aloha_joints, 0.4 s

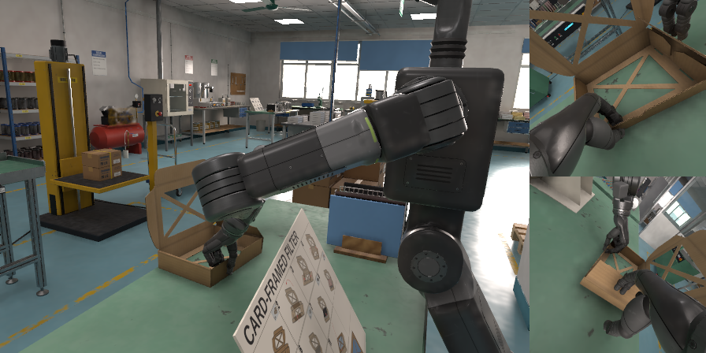R joints 67 39 -87 68 119 -53 -74, 510 -174 79, 1 6 -100, 11 99 6, 59, tips 15 10 125, 23 84 126, 6 84 125, -10 40 66, -21 39 60. L joints 66 26 -103 92 37 -56 86, 456 47 17, -16 -11 -98, -99 5 16, 0, tips 13 -39 124, 21 -49 124, 7 -50 123, -10 -43 56, -22 -41 51. Torso joints 387. Base. Camera -7 856 502, 40 -89 -23, -91 -41 4
[1.158, 0.451, -1.801, 1.598, 0.647, -0.984, 1.509, 0.00, 0.013, -0.039, 0.124, 0.021, -0.049, 0.124, 0.007, -0.050, 0.123, -0.010, -0.043, 0.056, -0.022, -0.041, 0.051, 1.167, 0.688, -1.526, 1.179, 2.074, -0.931, -1.286, 0.62, 0.015, 0.010, 0.125, 0.023, 0.084, 0.126, 0.006, 0.084, 0.125, -0.010, 0.040, 0.066, -0.021, 0.039, 0.060, 0.387, 0.000, 0.000, 0.000]

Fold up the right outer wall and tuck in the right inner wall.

[1.140, 0.441, -1.811, 1.573, 0.643, -0.971, 1.507, 0.00, 0.020, -0.076, 0.103, 0.019, -0.035, 0.116, 0.004, -0.037, 0.115, -0.011, -0.043, 0.056, -0.021, -0.041, 0.051, 1.141, 0.591, -1.529, 1.122, 2.037, -0.893, -1.254, 0.50, 0.015, 0.015, 0.125, 0.023, 0.078, 0.126, 0.006, 0.079, 0.125, -0.010, 0.040, 0.066, -0.021, 0.039, 0.059, 0.386, 0.000, 0.000, 0.000]
